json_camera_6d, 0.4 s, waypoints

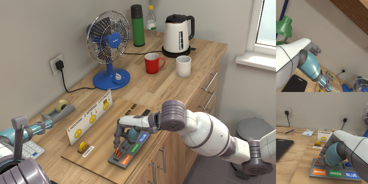R -68 203 1060, -40 83 38, -72 -55 42, 0, tips 21 48 153, 24 68 156, 9 56 78. L -273 77 631, 7 -26 96, 100 -4 -9, 119, tips 21 13 152, 30 -130 154, 6 -130 154. Camera 873, -8 -80 -60
{"right": {"position": [-0.068, 0.203, 1.060], "rotation": [-0.558, 0.106, -0.823, -0.724, -0.546, 0.421], "gripper": 0.000, "thumb": [0.021, 0.048, 0.153], "index": [0.024, 0.068, 0.156], "middle": [0.009, 0.056, 0.078]}, "left": {"position": [-0.273, 0.077, 0.631], "rotation": [-0.064, -0.964, -0.256, 0.995, -0.043, -0.086], "gripper": 0.119, "thumb": [0.021, 0.013, 0.152], "index": [0.030, -0.130, 0.154], "middle": [0.006, -0.130, 0.154]}}

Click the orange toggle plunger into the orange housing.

{"right": {"position": [-0.066, 0.207, 1.061], "rotation": [-0.559, 0.106, -0.823, -0.724, -0.546, 0.421], "gripper": 0.000, "thumb": [0.022, 0.055, 0.151], "index": [0.026, 0.061, 0.153], "middle": [0.009, 0.056, 0.078]}, "left": {"position": [-0.273, 0.077, 0.631], "rotation": [-0.064, -0.964, -0.257, 0.995, -0.043, -0.086], "gripper": 0.119, "thumb": [0.021, 0.013, 0.152], "index": [0.030, -0.130, 0.154], "middle": [0.006, -0.130, 0.154]}}
